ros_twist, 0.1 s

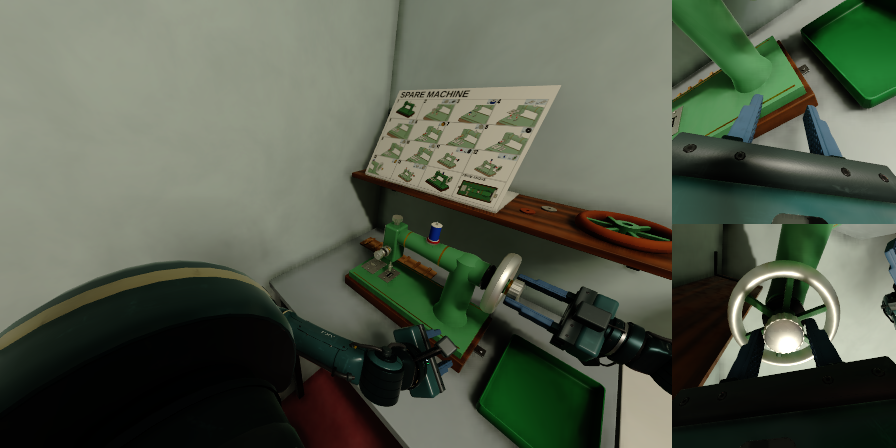R 585 82 1017, -1 100 1, -88 0 -48, 50. L 452 148 884, 89 -11 -45, -37 -74 -56, 50. Base. Head 50 29. Camera 88 69 1357, 57 67 -48, 76 -65 0

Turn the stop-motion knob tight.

right_twist: {linear: {x: 0.002, y: -0.120, z: -0.009}, angular: {x: -0.03, y: -0.03, z: 0.00}}
right_gripper: {position: 0.050}
left_twist: {linear: {x: -0.077, y: -0.114, z: -0.012}, angular: {x: -0.24, y: 0.32, z: -0.04}}
left_gripper: {position: 0.050}
cmd_vel: {linear: {x: 0.000, y: 0.000}, angular: {z: 0.00}}
head: {pan: 0.00, tilt: 0.00}
